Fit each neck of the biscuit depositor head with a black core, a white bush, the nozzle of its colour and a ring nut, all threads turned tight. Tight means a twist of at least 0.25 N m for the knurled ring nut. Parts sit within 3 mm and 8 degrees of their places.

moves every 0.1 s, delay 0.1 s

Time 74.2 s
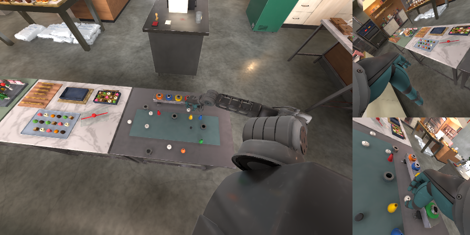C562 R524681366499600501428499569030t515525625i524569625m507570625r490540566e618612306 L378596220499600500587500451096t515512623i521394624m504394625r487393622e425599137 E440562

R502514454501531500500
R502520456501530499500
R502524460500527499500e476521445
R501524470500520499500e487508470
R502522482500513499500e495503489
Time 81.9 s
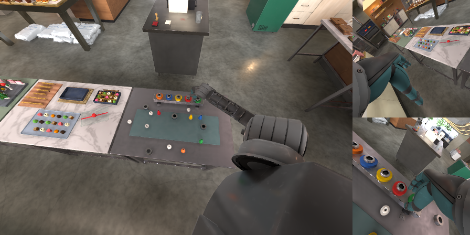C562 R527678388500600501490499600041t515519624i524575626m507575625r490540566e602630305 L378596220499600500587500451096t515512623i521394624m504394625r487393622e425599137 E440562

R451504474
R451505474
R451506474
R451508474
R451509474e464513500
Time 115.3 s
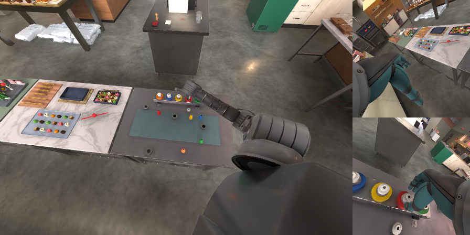C562 R521679397500600501524499597041t515519625i524574626m506575626r490540566e587633315 L378596220499600500587500451096t515512623i521394624m504394625r488393622e426599137 E440562

R502491492500467500500e537476500
R501494492500466500500e534475501
R501497492500466501500e530474502
R501498492500466501500
R502499492500466500500
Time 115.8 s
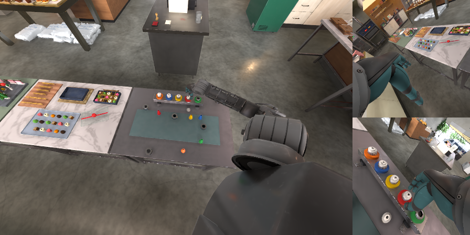C562 R522676393500600502462499593041t515519625i524574626m506575626r490540566e604621315 L378596220500600500587500451096t515512623i521394624m504394625r487393622e425599137 E440562

R501501492500466500500
R501504492499466500500
R501507491499466500500
R501510492500466500500
R501512492500467500500e495486515
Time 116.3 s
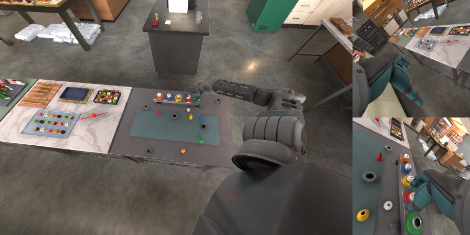C562 R522678388500600502414499552041t515519625i524574626m506575626r490540566e612603323 L378596220499600500587500451096t515512623i521394624m504394625r487393622e425599137 E440562

R501513491499468500500
R500514490499467501500
R499515490500465501500
R498516490500465500500
R498516490500465500500
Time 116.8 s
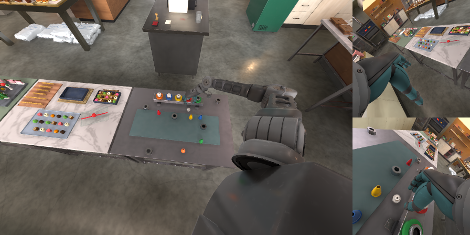C562 R523685383499600502400500492041t515519625i524574626m506575626r490540566e607603329 L378596220499600500587500451096t515512623i521394624m504394625r487393622e425599137 E440562

R499517490500467500500
R500522491500471500500
R500525494500477500500
R500523496500487500500
R500519498
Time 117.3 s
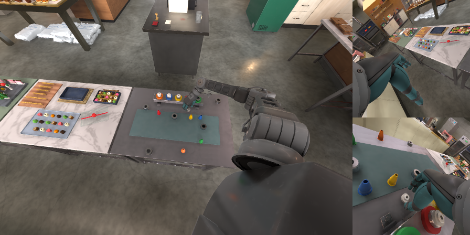C562 R523696380499600502417500444041t515519625i524574626m506575626r490540566e594611333 L378596220499600500587500451096t515512623i521394624m504394625r487393622e425599137 E440562

R501513499
R500507500
hold
R500501501
hold
hold
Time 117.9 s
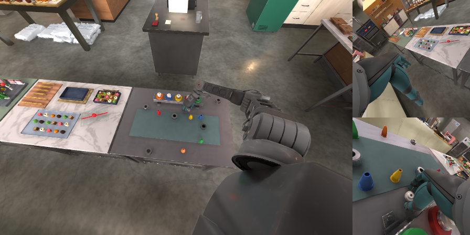C562 R523701380499600502418500443041t515519625i524574626m506575626r490540566e591615332 L378596220499600500587500451096t515512623i521394624m504394625r487393622e425599137 E440562

Rt500506500i500494500m500494500
hold
Ri500494500m500494500
Rt500505500i500494500m501494500
Rt500504500i500494500m501494500
Rt500505500i500493500m500494500
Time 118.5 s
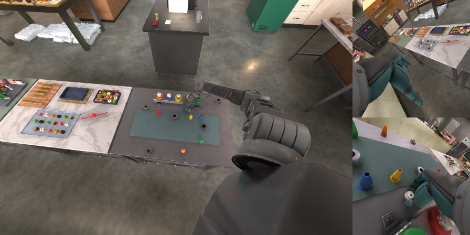C562 R523701380499600502418500443028t515525625i524568626m506568626r490540566e591615332 L378596220499600500587500451096t515512623i521394624m504394625r487393622e425599137 E440562

Rt500500499i500499499
Rt501506499i499497499m500498499
Rt501511497i499496498m500497498r500500497
Rt501515496i499494498m500496497
R500498500t501513497m500495498r500500497
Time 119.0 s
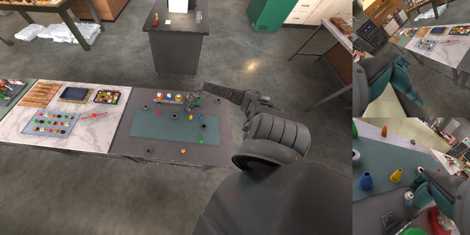C562 R523701380499600502418500443024t515526625i524565626m506564626r490540565e591615332 L378596220499600500587500451096t515512623i521394624m504394625r487393622e425599137 E440562

R500492500i499493498m500494498r500500497
R502484502500504500500r500500497
R506475506500513500500e522479501
R509470508500522500500r500500497
R511470510500528500500
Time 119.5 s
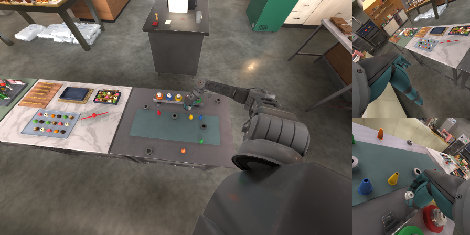C562 R524695380499600502413500450023t515527624i524565625m507564625r490540560e596610333 L378596220499600500587500451096t515512623i521394624m504394625r487393622e425599137 E440562

R512474511499531500500
R513478512500533500500r500501498
R513482512500533500500
R513485511500533500500e520491484
R512489511500533500500r500501499e516503479
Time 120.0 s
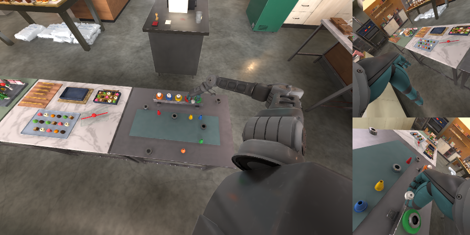C562 R530682386500600501400500505023t515527624i524565625m507564625r490541557e611599327 L378596220500600500587500451096t515512623i521394624m504394625r487393622e425599137 E440562

R512493511500533501500e511518473
R512497510500533501500e506527472
R512500510500533500500e502525476
R511502511500532499500
R510503511500530500500
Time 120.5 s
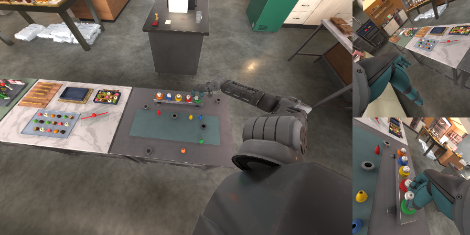C562 R536678392499600501421499562023t515527624i524565625m507564625r490542556e617608314 L378596220499600500587500451096t515512623i521394624m504394625r487393622e425599137 E440562

R509505509500526500500
R506504505500518500500
R503503503501510500500
hold
hold
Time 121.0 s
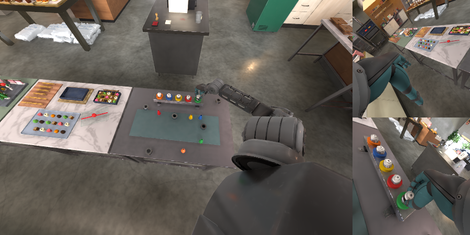C562 R540680396499600501452499588023t515527624i524565625m507564625r490542556e613617308 L378596220499600500587500451096t515512623i521394624m504394625r487393622e425599137 E440562

hold
R501503500
R502506500
R501508500
R500507500
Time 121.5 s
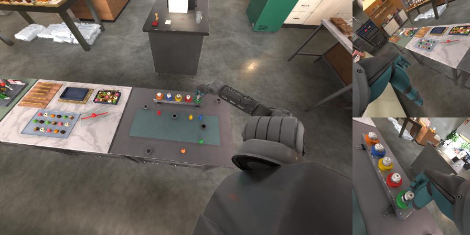C562 R541682396499600501452498588023t515527624i524565625m507564625r490542556e613618307 L378596220499600500587500451096t515512623i521394624m504394625r487393622e425599137 E440562

R500506500
R500504500
R500503500
hold
hold
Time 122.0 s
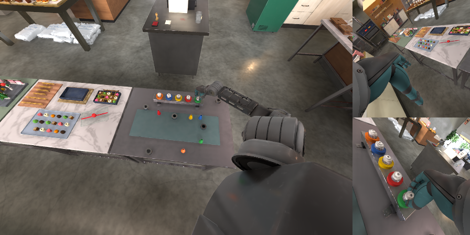C562 R540684396499600502452498588023t515527624i524565625m507565625r490542556e612619307 L378596220499600500587500451096t515512623i521394624m504394625r487393622e425599137 E440562

hold
Rt500506499i500497500m500497499
Rt500499500i500499500m500499500
Rt500498500i500502500m500502500
Rt500496500i500504500m500505500
Rt500494500i500508500m500510500r500499502
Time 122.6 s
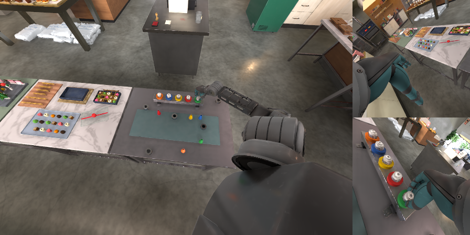C562 R540684396499600502452498588026t515525624i524566626m507566626r490542556e612619307 L378596220499600500587500451096t515512623i521394624m504394625r487393622e425599137 E440562

Ri500507500r500499505
Rt500497500m500504500r500499505
Rr500499506
Rt500501500r500499505
R500499500
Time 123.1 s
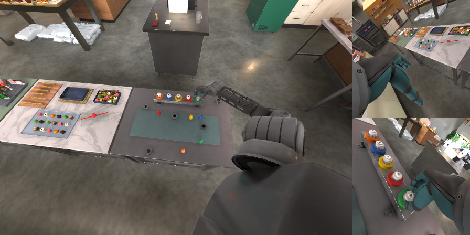C562 R540684396499600502452498588039t515520624i524574626m507574626r490540563e612619307 L378596220499600500587500451096t515512623i521394624m504394625r487393622e425599137 E440562

R500496499r500500502
R500490499
R498484493499499499500r500500501
R494480484500497499500
R490483471500495500500
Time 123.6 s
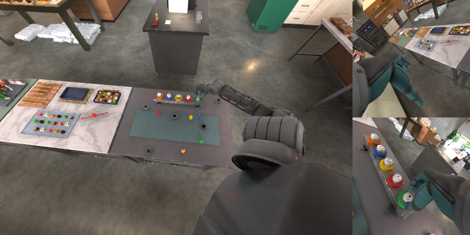C562 R540679394500600501451499587038t515521625i524574626m507574626r490540566e614618307 L378596220499600500587500451096t515512623i521394624m504394625r487393622e425599137 E440562

R487492457500493500500
R485499449500491500500
R483502448499491500500e511497478
R483503448499491500500e509497480
R483504449500491500500e507498479
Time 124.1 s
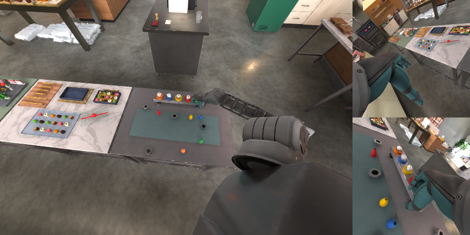C562 R532676370500600501439499579038t515521625i524574626m507574626r490540566e619616296 L378596220499600500587500451096t515512623i521394624m504394625r487393622e425599137 E440562

R483506448500490501500e506500478
R483507448499490501500e504501479
R484508448499491500500e502502480
R483509449500491500500e501502480
R483510448500491500500e499503480
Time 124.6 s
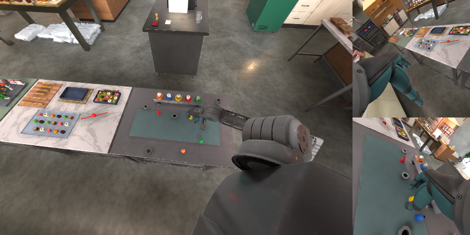C562 R524680341500600501426499567038t515521625i524574626m507574626r490540566e622616284 L378596220499600500587500451096t515512623i521394624m504394625r487393622e425599137 E440562

R484511448499491500500
R484512449499491500500
R484513450500491500500
R483514450500491500500
R483515450499491500500
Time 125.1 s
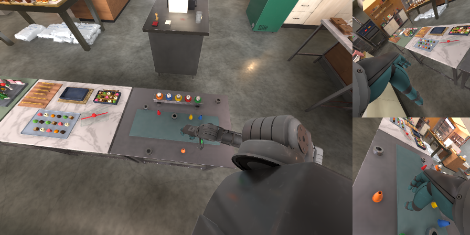C562 R515687313500600502416499554038t515521625i524574626m507574626r490540566e621619272 L378596220499600500587500451096t515512623i521394624m504394625r487393622e425599137 E440562

R486517458499493500500
R492521471500495500500
R496523484500497500500
R499521494
R500517499
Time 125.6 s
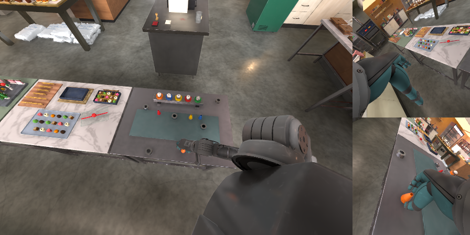C562 R510697297500600501411499546038t515521625i524574626m507574626r490540566e617623264 L378596220499600500587500451096t515512623i521394624m504394625r487393622e425599137 E440562

R500511500
R500506500
hold
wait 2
Rt500505500i500494500m500494500
hold
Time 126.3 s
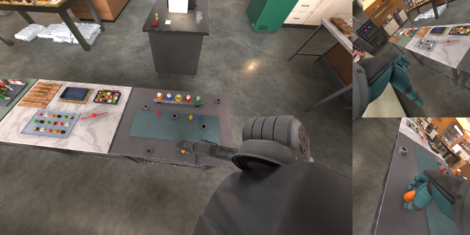C562 R510701297500600501411499546038t515521625i524574626m507574626r490540566e616624263 L378596220499600500587500451096t515512623i521394624m504394625r487393622e425599137 E440562

Rt500505500i500494500m500494500
Rt500505500i500494500m500494500
Rt500504500i500494500m500494500
Rt500505500i500494500m500494500
Rt500505500i500494500m500494500
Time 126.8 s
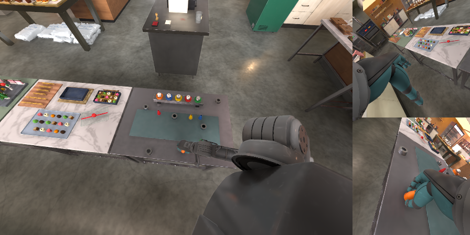C562 R510701297500600501411499546022t515528625i524564626m507564626r490540566e616624263 L378596220499600500587500451096t515512623i521394624m504394625r487393622e425599137 E440562

Rt500500499i499493500m500499500
Rt500505498i499497499m500497498
Rt501510497i499497498m499496497r500500498
Rt502515496i499497497m499495497r500500497
Ri499495498
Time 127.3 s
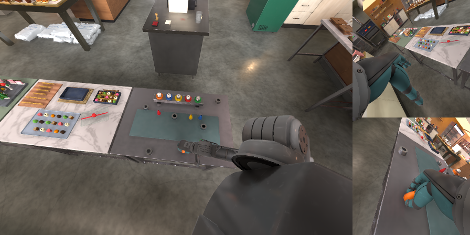C562 R510701297500600501411499546018t515528624i524561626m507561625r490540566e616624263 L378596220499600500587500451096t515512623i521394624m504394625r487393622e425599137 E440562

R500497501t501512497r500500497
R499492502m500494498r500500497
R496486509
R492482520r500500497
R486481533500501501500
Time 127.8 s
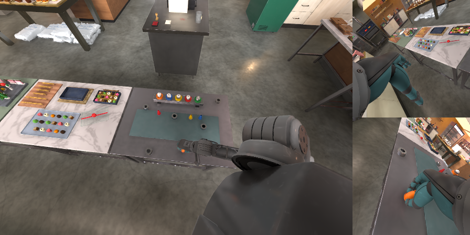C562 R510698298500600501411499546017t515529624i524561625m506562625r490540561e616624265 L378596220499600500587500451096t515512623i521394624m504394625r487393622e425599137 E440562

R482482542t500511497r500501497
R480483547500501500500
R480484549500502500500
R480486549500502500500i499494498r500501498
R479486549
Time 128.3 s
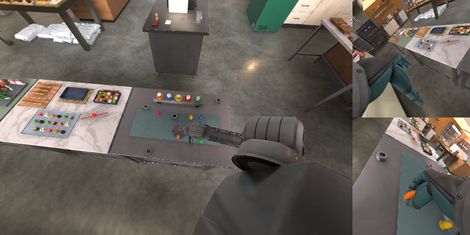C562 R500688320499600501412499548017t515529624i524561625m506562625r490541558e609631283 L378596220499600500587500451096t515512623i521394624m504394625r487393622e425599137 E440562

R479487549500501500500
R479487550500502500500r499502499
R479489549
R479490549501501500500
R479490549501502500500
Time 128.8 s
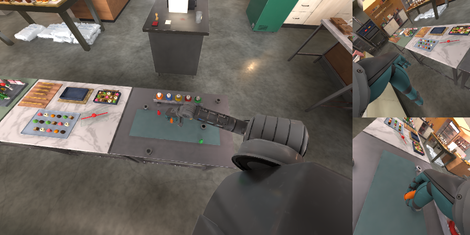C562 R489681347500600501413499550017t515529624i524561625m506562625r490543555e596634304 L378596220499600500587500451096t515512623i521394624m504394625r487393622e425599137 E440562

R479491549500502500500
R479492550
R478494550500501500500
R478494549
R478495549501501501500
